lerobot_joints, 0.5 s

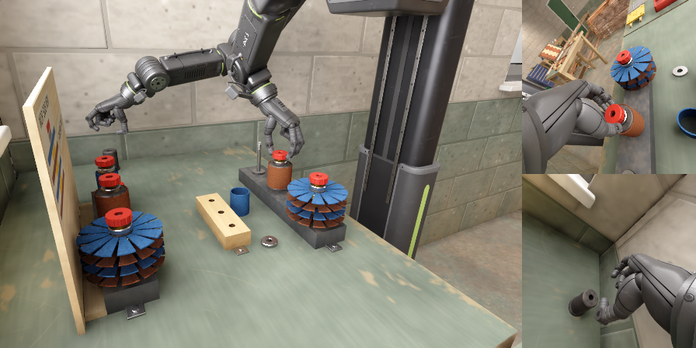R joints 24 25 -24 65 -2 -44 48, 620 -338 102, 17 -7 -98, 91 -38 18, 26, tips 13 13 90, 13 66 91, 5 36 63, -9 33 56, -18 33 50. L joints 75 -6 -128 86 102 -81 -141, 290 9 122, 1 0 -100, 61 -79 0, 31, tips 12 -17 105, 21 -61 106, 4 -60 105, -9 -36 47, -18 -35 43. Torso joints 933. Base. Camera 658 595 358, -44 -81 -39, -88 46 4
{"right_j1.pos": 24.2, "right_j2.pos": 25.0, "right_j3.pos": -23.7, "right_j4.pos": 65.5, "right_j5.pos": -2.5, "right_j6.pos": -44.0, "right_j7.pos": 48.2, "right_grip.pos": 32, "right_thumb_x.pos": 12.8, "right_thumb_y.pos": 12.9, "right_thumb_z.pos": 90.2, "right_index_x.pos": 13.3, "right_index_y.pos": 65.8, "right_index_z.pos": 91.2, "right_middle_x.pos": 5.3, "right_middle_y.pos": 36.3, "right_middle_z.pos": 62.9, "right_ring_x.pos": -8.6, "right_ring_y.pos": 33.5, "right_ring_z.pos": 55.7, "right_little_x.pos": -18.0, "right_little_y.pos": 32.9, "right_little_z.pos": 50.3, "left_j1.pos": 75.1, "left_j2.pos": -5.9, "left_j3.pos": -128.1, "left_j4.pos": 86.5, "left_j5.pos": 101.8, "left_j6.pos": -80.8, "left_j7.pos": -140.5, "left_grip.pos": 38, "left_thumb_x.pos": 12.1, "left_thumb_y.pos": -17.5, "left_thumb_z.pos": 104.7, "left_index_x.pos": 20.6, "left_index_y.pos": -60.9, "left_index_z.pos": 105.6, "left_middle_x.pos": 4.1, "left_middle_y.pos": -60.5, "left_middle_z.pos": 105.1, "left_ring_x.pos": -8.6, "left_ring_y.pos": -35.7, "left_ring_z.pos": 46.8, "left_little_x.pos": -18.1, "left_little_y.pos": -34.9, "left_little_z.pos": 43.2, "t1.pos": 933.0, "forward.pos": 0.0, "left.pos": 0.0, "turn_left.pos": 0.0}

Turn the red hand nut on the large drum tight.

{"right_j1.pos": 24.2, "right_j2.pos": 25.2, "right_j3.pos": -23.7, "right_j4.pos": 65.8, "right_j5.pos": -2.3, "right_j6.pos": -44.2, "right_j7.pos": 48.2, "right_grip.pos": 32, "right_thumb_x.pos": 12.7, "right_thumb_y.pos": 13.0, "right_thumb_z.pos": 90.1, "right_index_x.pos": 13.0, "right_index_y.pos": 66.1, "right_index_z.pos": 91.1, "right_middle_x.pos": 5.3, "right_middle_y.pos": 36.3, "right_middle_z.pos": 63.0, "right_ring_x.pos": -8.7, "right_ring_y.pos": 33.4, "right_ring_z.pos": 55.7, "right_little_x.pos": -17.8, "right_little_y.pos": 32.9, "right_little_z.pos": 50.4, "left_j1.pos": 70.9, "left_j2.pos": 14.9, "left_j3.pos": -118.8, "left_j4.pos": 92.3, "left_j5.pos": 110.2, "left_j6.pos": -57.9, "left_j7.pos": -100.3, "left_grip.pos": 45, "left_thumb_x.pos": 12.3, "left_thumb_y.pos": -13.9, "left_thumb_z.pos": 104.7, "left_index_x.pos": 20.0, "left_index_y.pos": -63.4, "left_index_z.pos": 105.6, "left_middle_x.pos": 4.4, "left_middle_y.pos": -62.6, "left_middle_z.pos": 105.1, "left_ring_x.pos": -8.6, "left_ring_y.pos": -34.7, "left_ring_z.pos": 48.3, "left_little_x.pos": -18.1, "left_little_y.pos": -34.4, "left_little_z.pos": 45.2, "t1.pos": 931.6, "forward.pos": 0.0, "left.pos": 0.0, "turn_left.pos": 0.0}
